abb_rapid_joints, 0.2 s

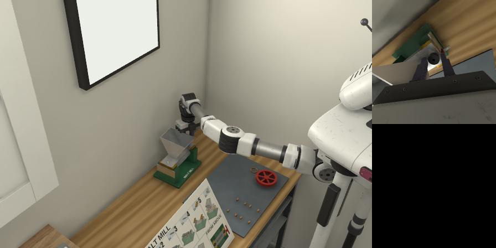R joints -37 93 101 56 83 84 167, 897 117 142, -1 3 -100, -9 -100 -3, 34. Torso joints 677. Base. Camera -269 1091 1432, 61 -50 -62, -63 -78 1
MoveAbsJ [-36.8,92.8,101.1,55.7,82.9,83.6,167.1], vmax, fine, tool0;
g_MoveTo 33.5;
Set_torso [676.8];
Set_base [0.0,0.0,0.0];

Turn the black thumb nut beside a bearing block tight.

MoveAbsJ [-36.7,92.9,101.6,55.6,82.5,83.4,150.3], vmax, fine, tool0;
Set_base [-0.2,0.2,0.0];
